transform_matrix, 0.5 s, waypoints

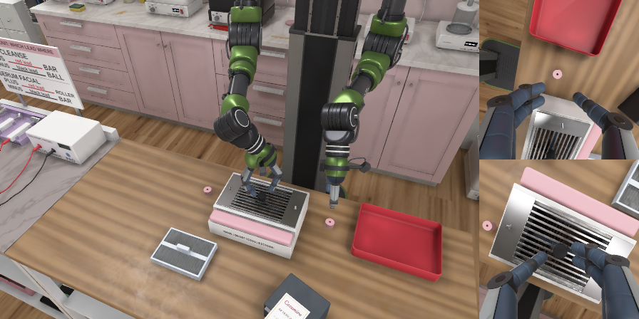R 537 -2 130, 17 10 -98, 52 -86 0, 36, tips 0 -27 145, 12 27 146, -12 27 146. L 499 198 144, -1 6 -100, 98 21 0, 41, tips 0 30 145, 12 -29 146, -12 -29 147. Base. Camera 1162 241 887, -65 -32 -69, -40 91 -5
right matrix: 0.841 0.516 0.166 0.537 0.505 -0.857 0.105 -0.002 0.196 -0.004 -0.981 0.130; gripper: 0.036; thumb: 0.000 -0.027 0.145; index: 0.012 0.027 0.146; middle: -0.012 0.027 0.146
left matrix: -0.214 0.977 -0.012 0.499 0.975 0.214 0.063 0.198 0.064 0.001 -0.998 0.144; gripper: 0.041; thumb: 0.000 0.030 0.145; index: 0.012 -0.029 0.146; middle: -0.012 -0.029 0.147
base: 0.000 0.000 0.000

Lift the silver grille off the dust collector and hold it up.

right matrix: 0.839 0.515 0.173 0.537 0.506 -0.857 0.097 -0.002 0.198 0.006 -0.980 0.109; gripper: 0.033; thumb: 0.000 -0.026 0.146; index: 0.012 0.024 0.146; middle: -0.012 0.024 0.146
left matrix: -0.214 0.977 -0.013 0.499 0.975 0.215 0.063 0.198 0.064 0.001 -0.998 0.144; gripper: 0.042; thumb: 0.000 0.031 0.145; middle: -0.012 -0.029 0.146
